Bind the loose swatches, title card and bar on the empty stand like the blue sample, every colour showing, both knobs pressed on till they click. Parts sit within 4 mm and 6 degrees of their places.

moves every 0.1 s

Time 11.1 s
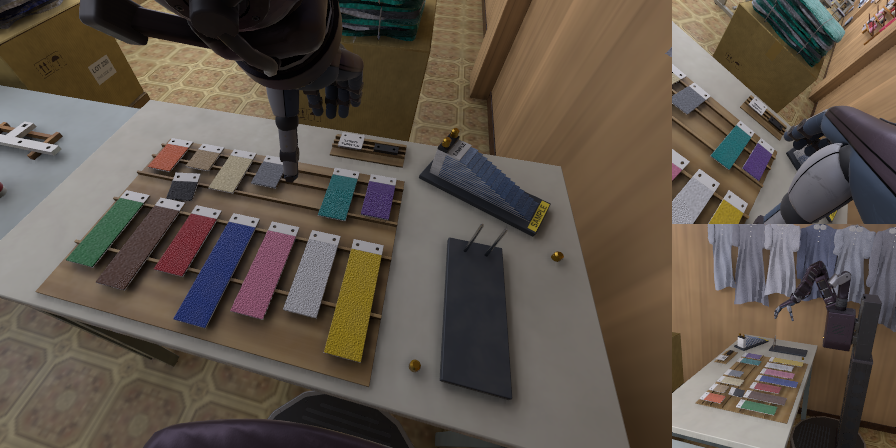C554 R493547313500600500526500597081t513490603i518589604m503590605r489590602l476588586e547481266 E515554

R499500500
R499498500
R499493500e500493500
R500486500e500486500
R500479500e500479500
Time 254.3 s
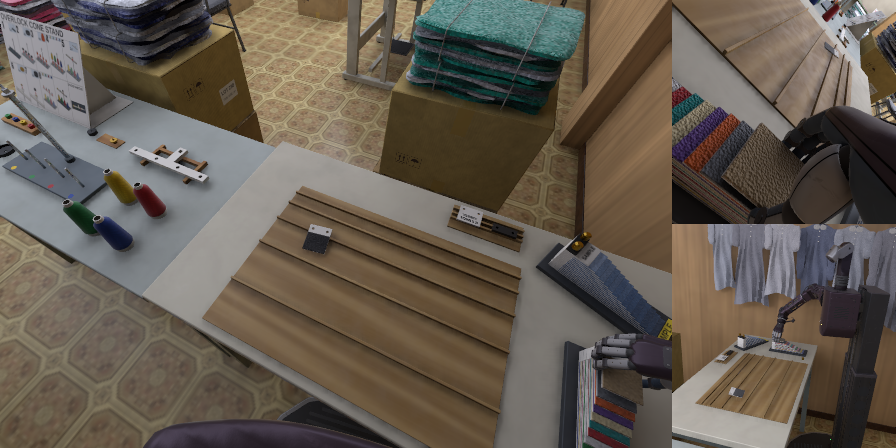C554 R622642277504600506411501545053t514506604i518572605m503571605r489572602l477573592e616554223 E515554

Rt500501500m500499500r500499500
Rt500499500i500501500m500501500r500501500l500501500
Rt500497500i500504500m500504500r500504500l500503500
R499500500t500496500i500506500m500506500r500505500l500505499
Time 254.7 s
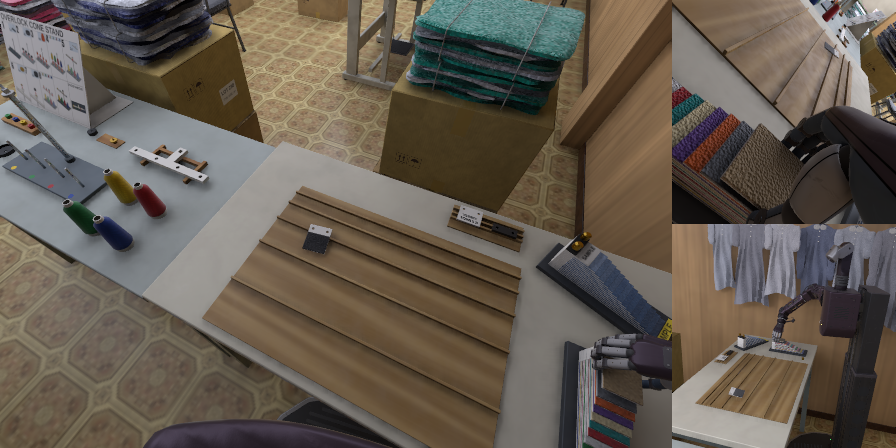C554 R622642277504600506411501545058t514503604i518574605m503574605r489574602l477575592e616554223 E515554

Rt500490500i500510500m500511500r500510500l500509497
Rt499493500i500507500m501508500
Rr501505500
hold
hold
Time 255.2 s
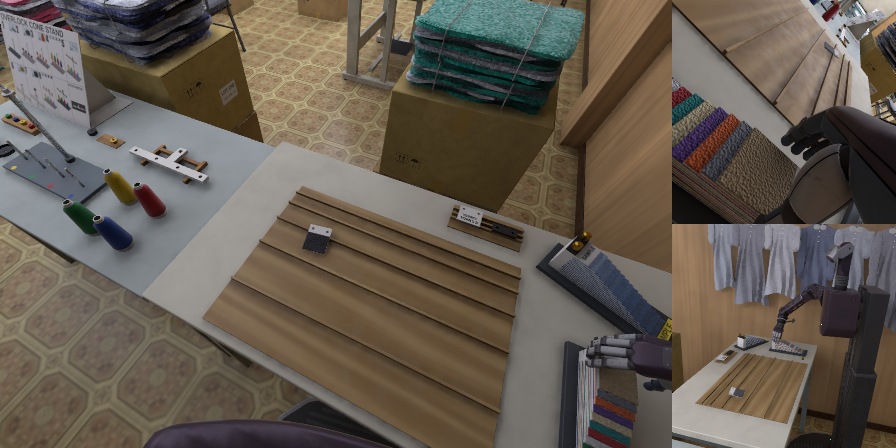C554 R621642277504600506411501545075t513495604i518582605m504582606r490583602l477582589e616554223 E515554

hold
R499499500
R499496500
R499486500
R499474500
R499460500
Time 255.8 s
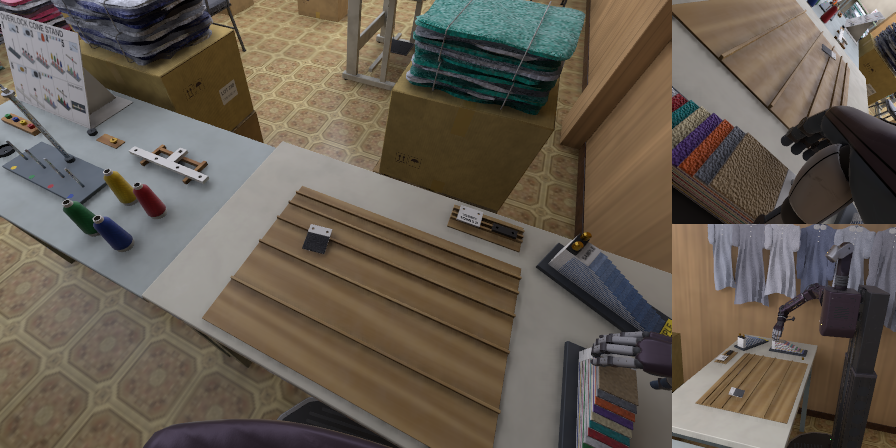C554 R621637277504600506411501545075t513495604i518582605m504582606r490583602l477582589e616553220 E515554

R498451500
R499455500
R499466500500500500500
R499481500
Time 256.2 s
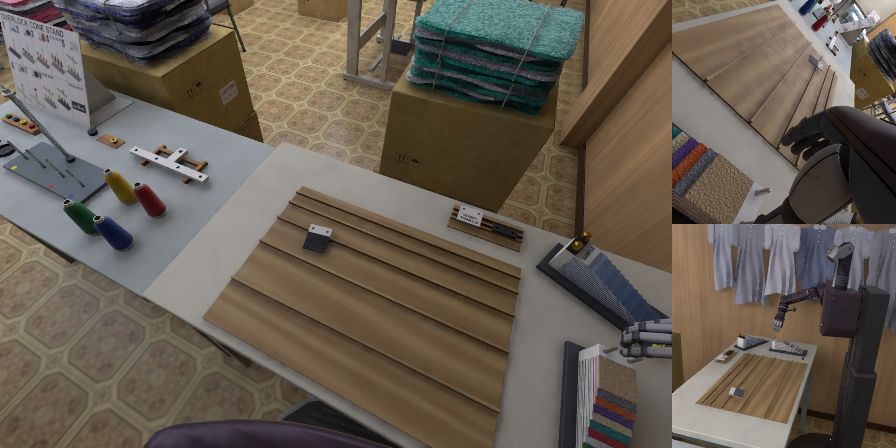C553 R622620277505600507411501545075t513495604i518582605m504582606r490583602l477582589e615552211 E515554

hold
hold
hold
R498500502
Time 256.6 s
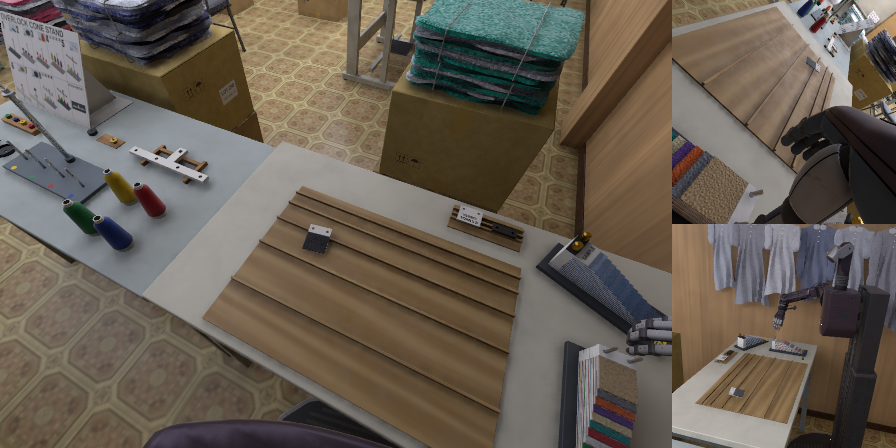C554 R621619277505600507411501545075t513495604i518582605m504582606r490583602l477582589e615552210 E515554

R496498509503499500500
R491495522507497501500
R484492538513495503500
R476489553518494504500
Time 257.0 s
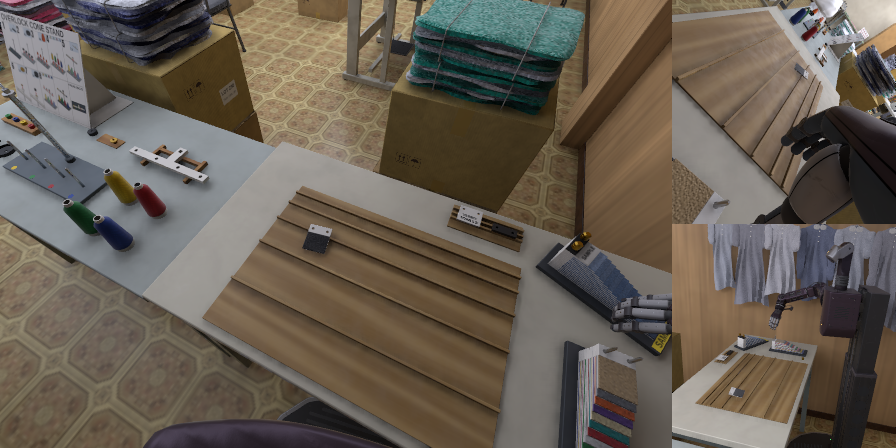C554 R617617288501598519409494541075t513495604i518582605m504582606r490583602l477582589e615551215 E515554

R469485566522494504500
R462481576525494505500
R454478584528496506500
R447478588528498506500e498502553
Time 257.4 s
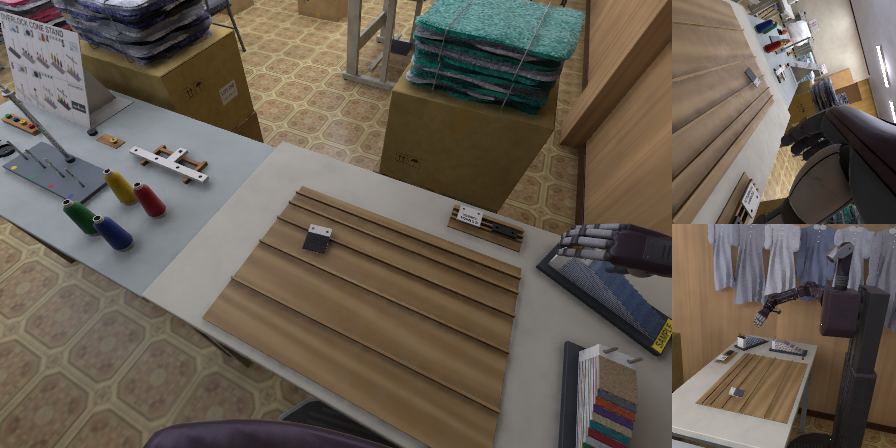C554 R601609319492586550408475529075t513495604i518582605m504582606r490583602l477582589e617551230 E515554

R442479587526502506500e493505556
R438482584522505505500e489507557
R434490578517508504500e483510560
R431499570511509502500e477510561
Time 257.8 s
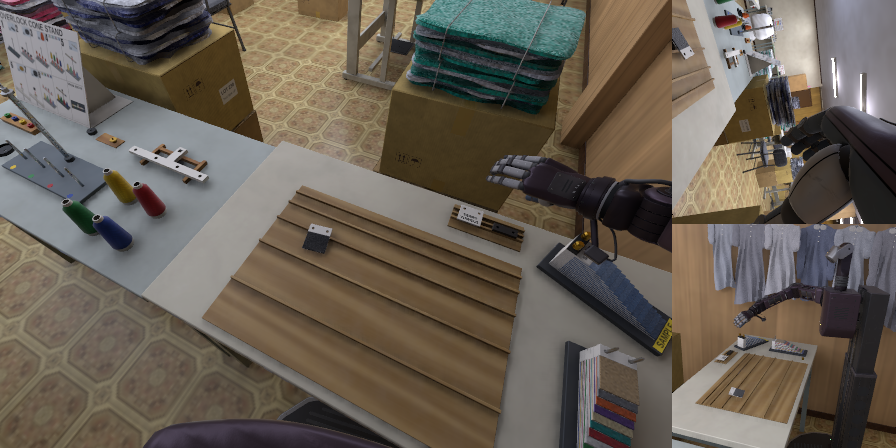C554 R577603352491570571412462527075t513495604i518582605m504582606r490583602l477582589e612553253 E515554

R426507558503510501500e472512558
R422516544495510499500e467513556
R418522527488508497500e464513550
R415526510481504495500e461511546
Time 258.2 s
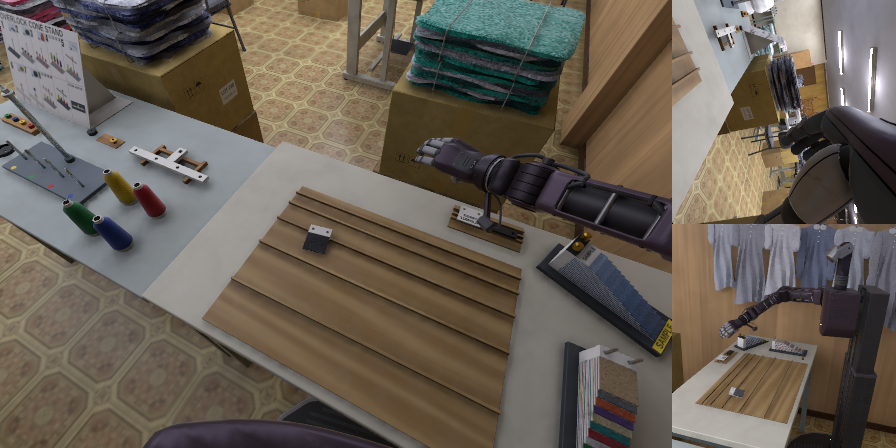C554 R547610367501576565415467540075t513495604i518582605m504583606r490583602l477582589e600557275 E515554

R416527493477500494500e461511539
R419526477475496493500e461510534
R427522467475493493500e464506528
R437516463477491493500e467504523
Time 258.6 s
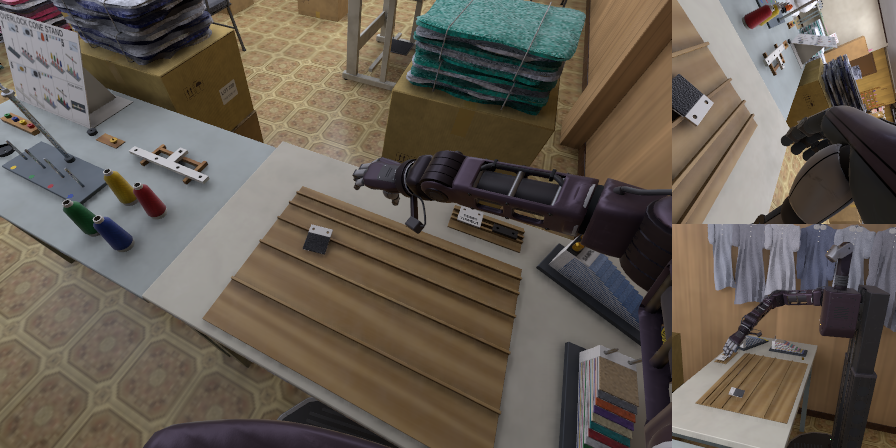C554 R518621358506593536410489543075t513495604i518582605m504583606r490583602l477582589e585561289 E515554

R448511463481490494500e472503518
R462507468485491495500e478502513
R475504476489493497500
R487501487
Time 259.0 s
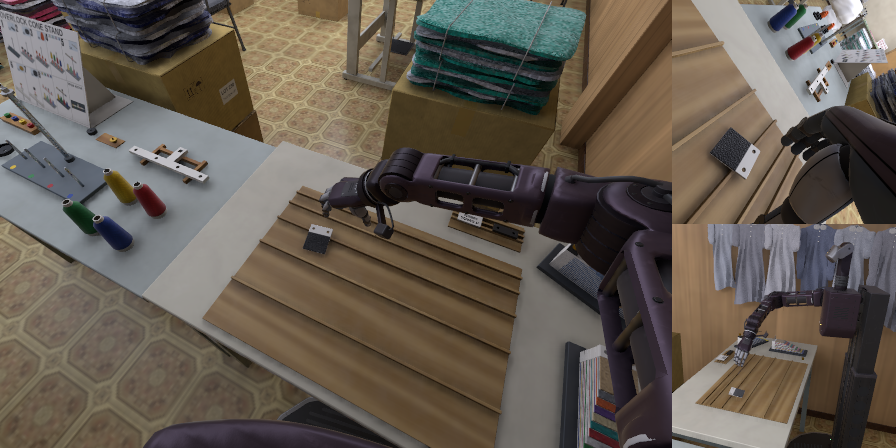C554 R504623346509598519406502533075t513495604i518582605m504583606r490583602l477582589e576562295 E515554

R494500495498498500500
hold
hold
hold
R496496502t500503501i500499500r500497500l500499501
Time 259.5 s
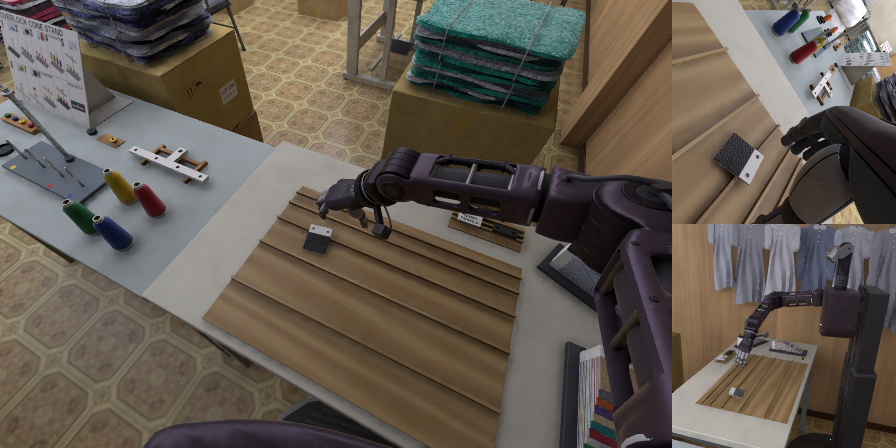C554 R503624345509598518405502532075t513495604i518582605m504583606r490583602l477582589e575562296 E515554

R491495505t500508502i499497501m500498500
R481505510501500499500t500503501i500499500m500500499r500498500
R473521515t500506501i500498501m500499500
R470536516501499499500t500508500i500496500m500498500
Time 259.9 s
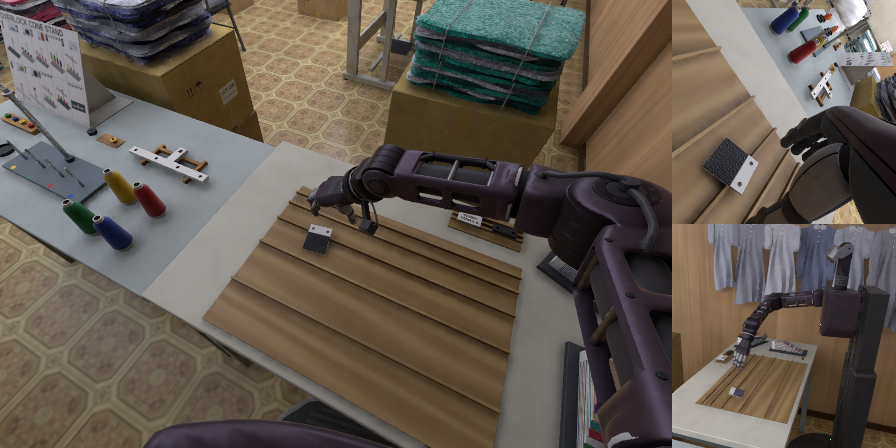C554 R497626349509598519405503532068t513501606i518580606m504582605r490581602l477581589e568564298 E515554

R472545515t500510500i500495500
R479551511i500496500
R485552507t500491499i500503499
R491544504
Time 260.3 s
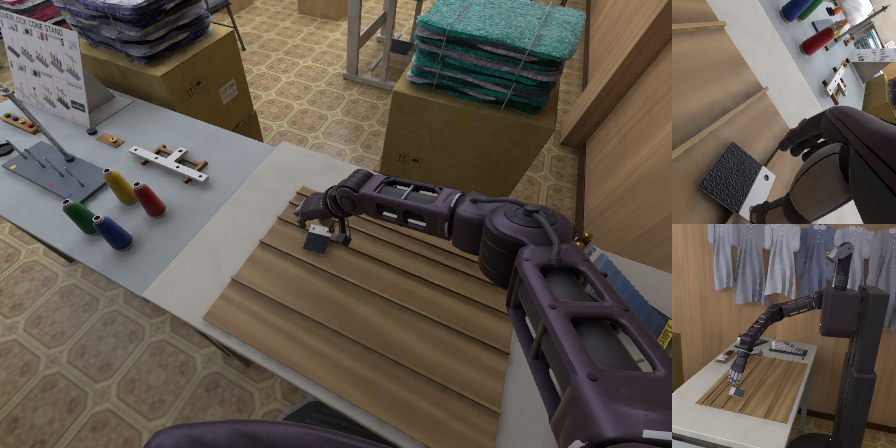C554 R489645354509598519405503531058t513508606i518576606m504580605r490581602l477581589e553577299 E515554

R496532501i500504499
R499518500m500501500
hold
hold
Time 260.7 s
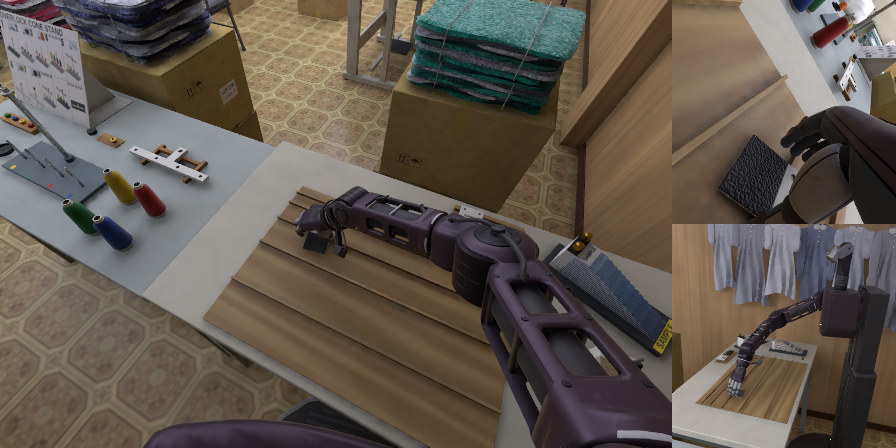C554 R488654354509598519405503531069t513499605i518580605m504580605r490581602l477581589e548583297 E515554

R499500500501500499500
hold
hold
R500499499
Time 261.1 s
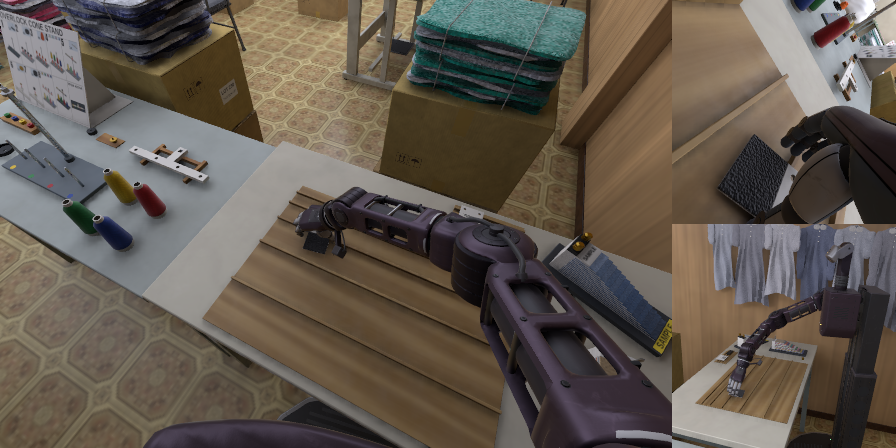C554 R488654355510597520405503531069t513499605i518580605m504580605r490581602l477581589e548583297 E515554

hold
hold
R500504501500500501500
R500508502500499502500
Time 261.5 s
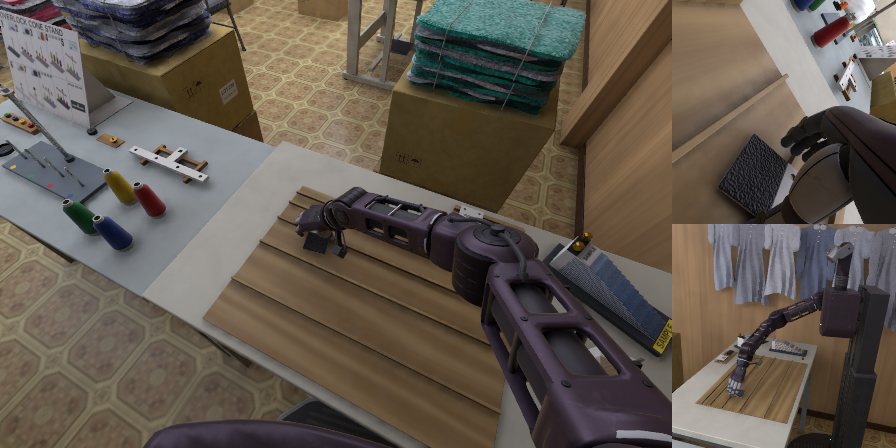C554 R488654355510598520405503531069t513499605i518580605m504580605r490581602l477581589e548583297 E515554

R500508501e495511494
R500505500e496509495
Re497506498
hold
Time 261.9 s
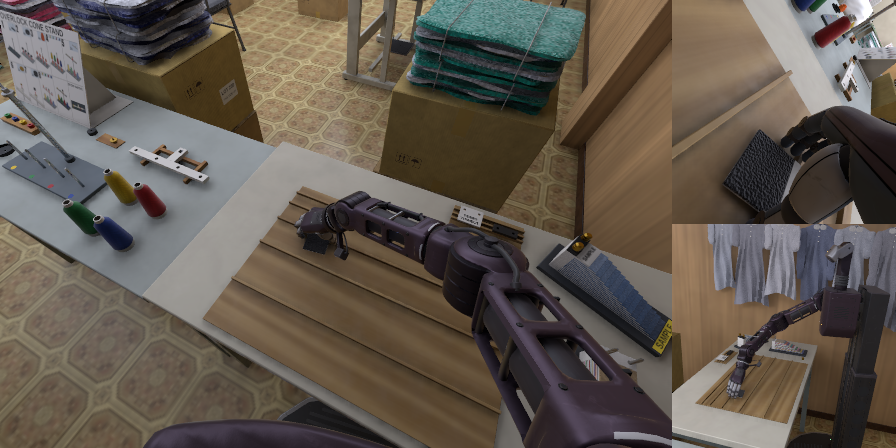C554 R488657355508598520405502531070t513498605i518580605m504580605r490581602l477581589e546587295 E515554

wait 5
R500500499
hold
Rr499500500
hold
hold
Rt499510499i500494500m500495500r500490500l500493502
R500501500l500492502
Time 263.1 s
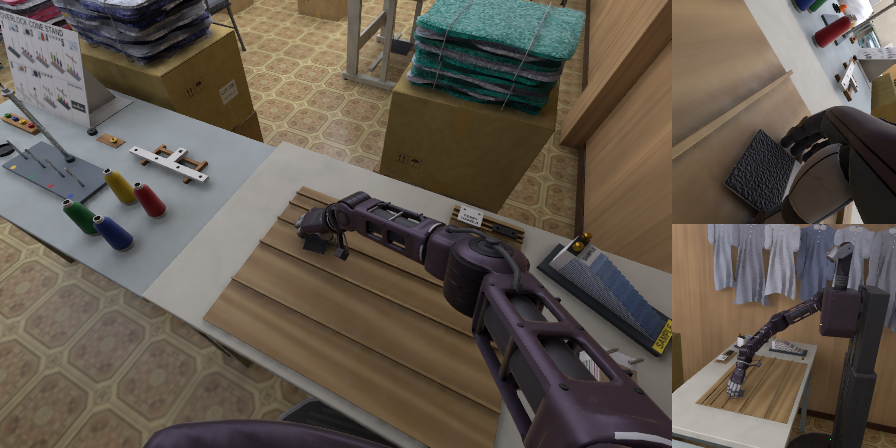C554 R488657355508598520405502531067t513500605i518579605m504580605r489579602l477579590e546587295 E515554

Ri500494500m500495500r501495500
Rt500499500i500495500m500495500
Ri500499500m500495500
Rt500506500i500498500m499500500l500498500
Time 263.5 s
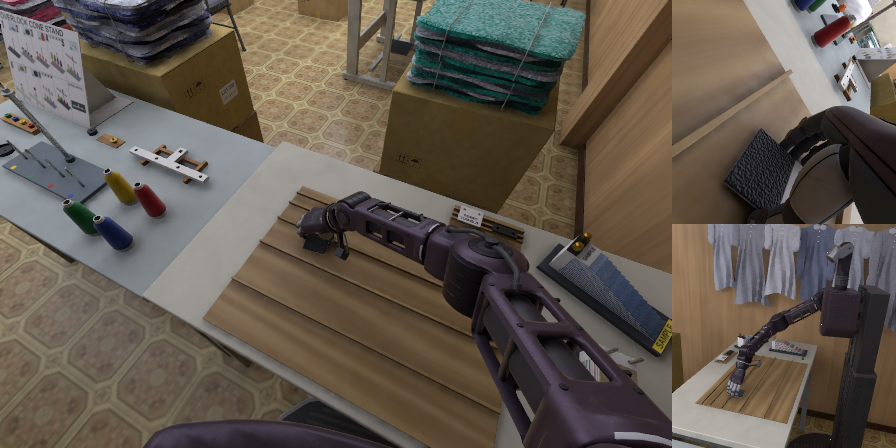C554 R488657355508598520405501531057t513504604i518574605m504573605r489574602l477573591e546587295 E515554

Rt500513500i500497501m500501500r500499500
Rt500517499i500494501m500500499
Rt500513499i500493500m500497499r500498500
Ri500492500m500496500
R499501499
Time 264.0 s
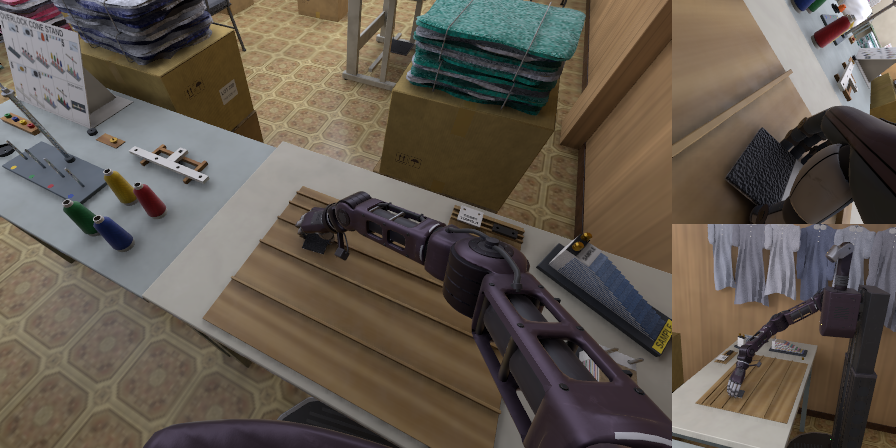C554 R488657355508598520405501531054t513508605i518575605m503575605r489575602l477571591e546587295 E515554

Rr500497500
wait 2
R499500499
hold
R500499499
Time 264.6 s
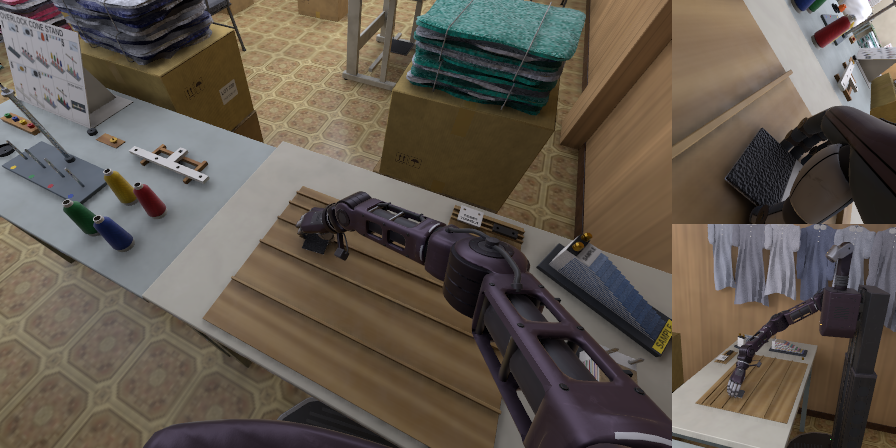C554 R488657355508598520405501531054t513508605i517574605m503575605r489574602l477571591e546587295 E515554

R500497499
R500495500
R499491500
R499488499
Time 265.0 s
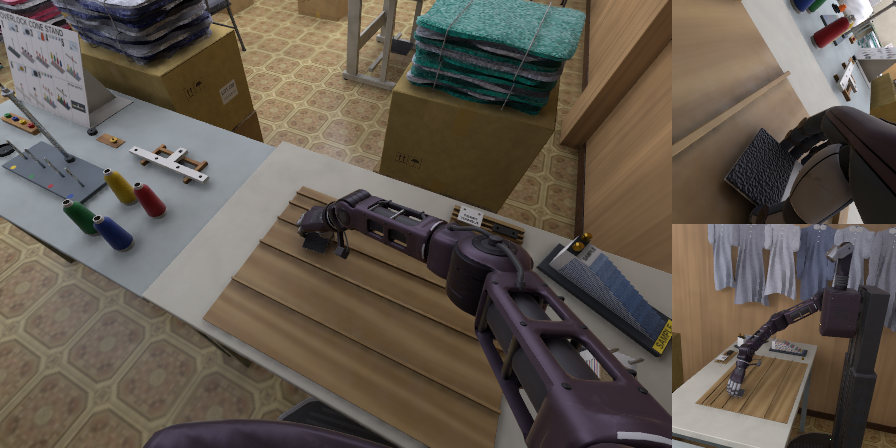C554 R488655355508598520405502531054t513508605i518574605m503575605r489574602l477571591e547586295 E515554

R499488499
hold
hold
hold
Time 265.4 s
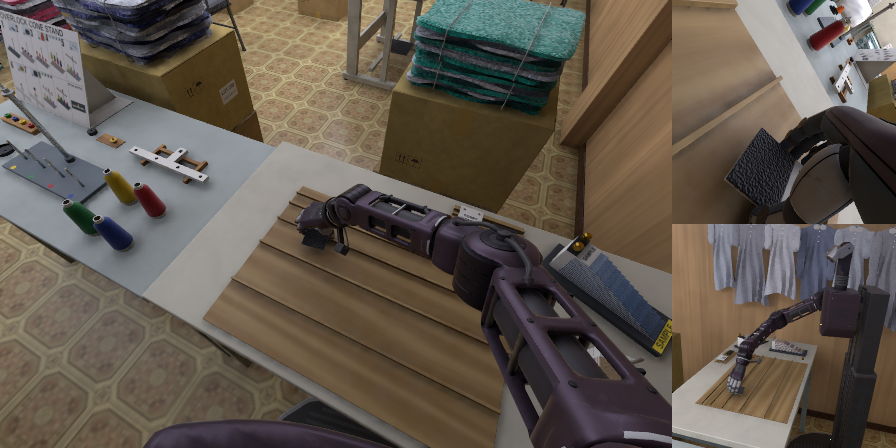C554 R488652355508598520405502531054t513508605i518574605m503575605r489574602l477571591e549584296 E515554

R504490496499500500500
R511479492
R526474485499501500500
R539475478499502501500
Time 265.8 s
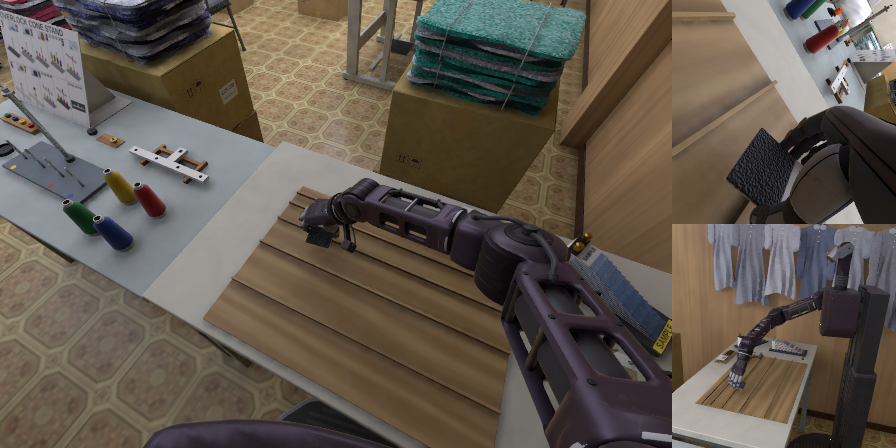C554 R493646352508598519405502531054t513508605i518574605m503575605r489574602l477571591e558581296 E515554

R548480472
R550483470498501501500
R551487470498501501500
R551489470497501501500
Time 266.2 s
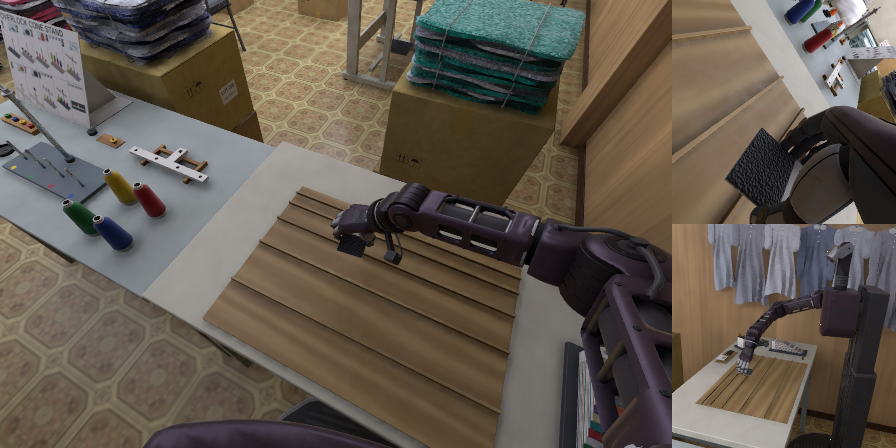C554 R512639342507598518406501533054t513508605i518574605m503575605r489574602l477571591e580577287 E515554

R552490469497502501500
R551491469
R551493469498501501500
R552494469498501501500
